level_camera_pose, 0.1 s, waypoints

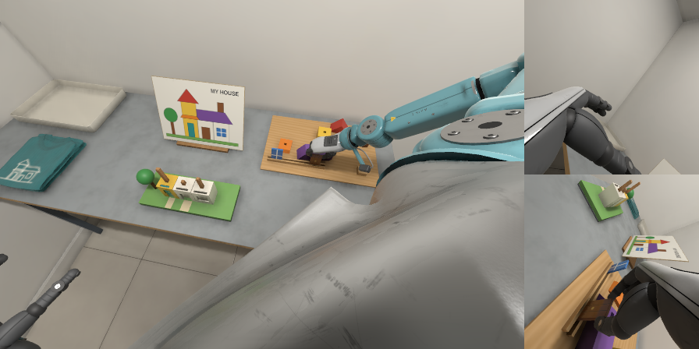R 195 563 430, 6 94 33, -98 0 18, 19, tips 15 23 124, 14 70 125, 7 43 67. L -381 365 42, 15 1 99, 96 25 -15, 96, tips 15 12 123, 21 -106 124, 4 -106 125. Base. Head -38 58. Camera 642, 0 85 53, 100 0 0
R549641358506594533402500518019t500500500i500500500m500500500 L405591260515501599596525485096t500500500i500500500m500500500 B500500500 E500500

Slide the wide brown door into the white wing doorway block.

R549632358506594534402500518004t502523493i504477493m500500496 B500500501 E502499
